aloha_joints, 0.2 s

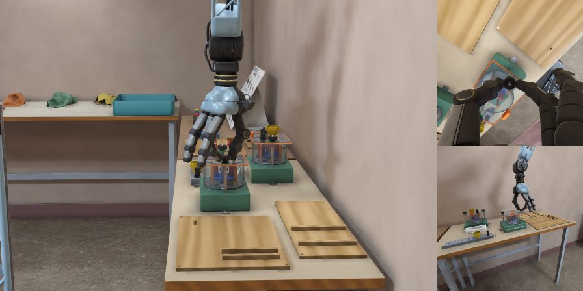R joints 47 74 27 117 73 -28 52, 510 -171 146, -1 -1 -100, -95 -32 1, 21, tips 0 -24 176, 30 95 176, 0 20 177, -30 95 176. Torso joints 907. Camera 5 -1648 484, 31 93 -20, 95 -31 0
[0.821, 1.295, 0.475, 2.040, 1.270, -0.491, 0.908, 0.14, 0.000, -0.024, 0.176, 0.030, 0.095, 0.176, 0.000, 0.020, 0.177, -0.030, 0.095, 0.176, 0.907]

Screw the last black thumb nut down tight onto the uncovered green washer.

[0.891, 1.331, 0.544, 2.038, 1.277, -0.563, 1.259, 0.04, 0.000, -0.012, 0.172, 0.030, 0.094, 0.177, 0.000, 0.006, 0.172, -0.030, 0.094, 0.176, 0.907]
